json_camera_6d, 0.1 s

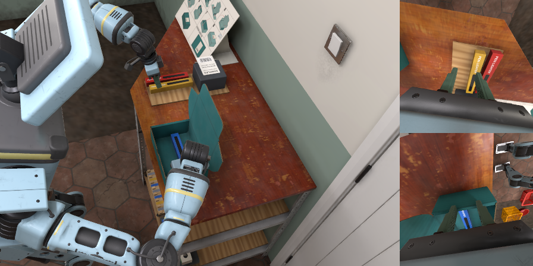R -48 139 1193, -16 38 91, -94 22 -26, 45. L -173 -214 1438, 16 55 82, -24 -78 57, 41. Base. Camera 1120, 8 -60 -79
{"right": {"position": [-0.048, 0.139, 1.193], "rotation": [0.298, 0.899, -0.320, -0.941, 0.221, -0.256], "gripper": 0.045}, "left": {"position": [-0.173, -0.214, 1.438], "rotation": [-0.957, 0.291, -0.006, -0.242, -0.784, 0.571], "gripper": 0.041}, "base": [0.000, 0.000, 0.000]}

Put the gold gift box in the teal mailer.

{"right": {"position": [-0.048, 0.142, 1.197], "rotation": [0.294, 0.898, -0.326, -0.942, 0.214, -0.260], "gripper": 0.045}, "left": {"position": [-0.174, -0.230, 1.455], "rotation": [-0.933, 0.357, -0.053, -0.326, -0.768, 0.551], "gripper": 0.041}, "base": [0.000, 0.000, 0.000]}
